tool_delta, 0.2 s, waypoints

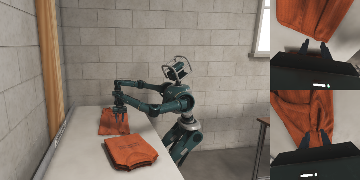R -177 590 1912, 0 100 0, 99 0 13, 36. L -124 612 1477, 0 100 0, 96 0 26, 40. Base. Camera 1527, 0 23 97, 100 0 0

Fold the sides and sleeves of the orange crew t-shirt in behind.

R490497521500500497497 L500500500 B500500500
